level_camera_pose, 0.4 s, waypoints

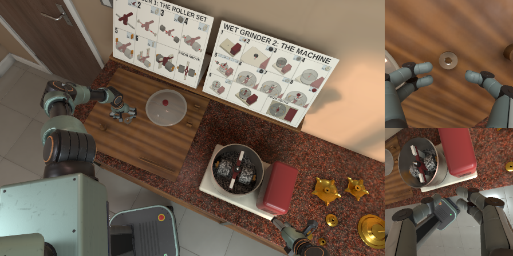R 311 918 17, -5 90 44, 78 31 -55, 25, tips 0 -22 145, 12 20 147, -12 21 147. L -369 1238 576, 0 100 0, -99 0 -14, 48, tips 0 33 130, 12 -32 130, -12 -32 130. Base. Camera 1300, 0 92 38, 100 0 0
R578729254495590544578531445025t500500500i500500500m500500500 L408810394500600500401500486048t500500500i500500500m500500500 B500500500

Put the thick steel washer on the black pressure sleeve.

R578729254495590544578531445024t500501500 L408823394500600500401500486048
